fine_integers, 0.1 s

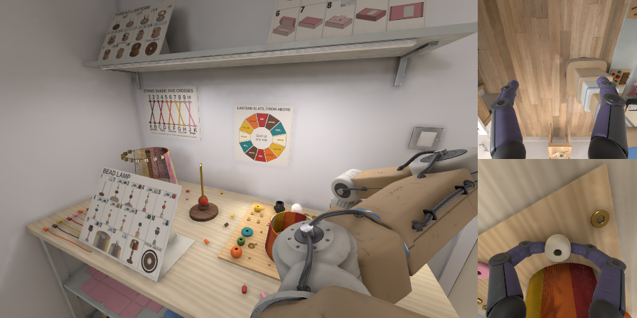R -61 -623 17, 0 0 -100, 51 86 0, 32, tips 0 -24 129, 0 25 130. L 435 362 254, 0 0 -100, 0 -100 0, 126, tips 0 75 146, 0 -74 147. Base. Head -69 19. Camera 58 -89 551, 34 -88 -33, -93 -36 0
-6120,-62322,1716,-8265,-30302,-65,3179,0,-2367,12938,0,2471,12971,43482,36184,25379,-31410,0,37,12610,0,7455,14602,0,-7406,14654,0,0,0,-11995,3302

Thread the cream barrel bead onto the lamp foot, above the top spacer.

-6014,-62396,4921,-8329,-30269,-68,1709,0,-1545,12624,0,1188,12473,43488,36192,25376,-31414,0,33,12610,0,7455,14602,0,-7406,14654,0,0,-3,-11995,3330
